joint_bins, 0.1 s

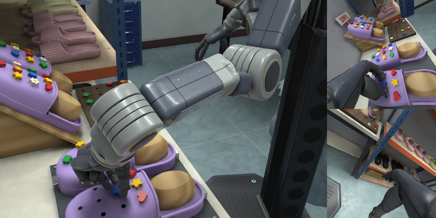R joints 85 -39 17 122 47 -91 -101, 139 -287 12, 0 0 -100, 100 0 0, 96, tips 15 -12 123, 21 106 124, 4 106 125, -13 107 122, -28 104 102. L joints 47 57 -7 36 40 -102 -87, 494 480 98, -15 -6 -99, -62 78 5, 21, tips 15 -29 124, 24 -64 126, 6 -64 125, -10 -41 63, -21 -39 56. Torso joints 630. Base. Camera 456 934 523, -8 -86 -51, -100 9 1

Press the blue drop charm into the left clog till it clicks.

128 128 128 128 128 128 128 255 128 128 128 128 128 128 128 128 128 128 128 128 128 128 128 126 128 130 129 130 128 130 72 128 130 128 128 126 128 128 126 128 128 128 129 128 128 129 128 128 128 128
